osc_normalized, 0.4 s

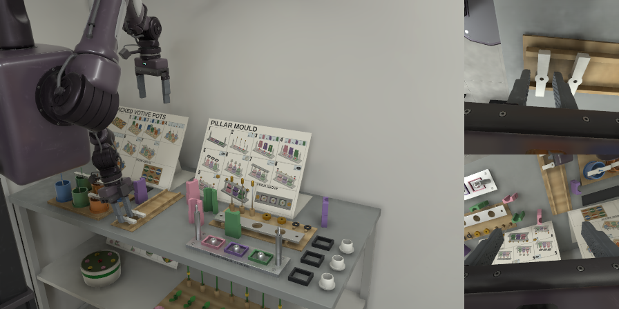R 472 85 421, 0 0 -100, 0 100 0, 110. L 336 128 32, 5 -25 -97, 98 20 0, 31. Base. Camera -325 -970 729, 69 63 -37, 67 -75 -3

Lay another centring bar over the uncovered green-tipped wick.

[0.000, 0.000, 0.000, 0.000, 0.000, 0.000, -1.00, 0.000, 0.000, 0.000, 0.000, 0.000, 0.000, 0.78, 0.000, 0.000, 0.000]
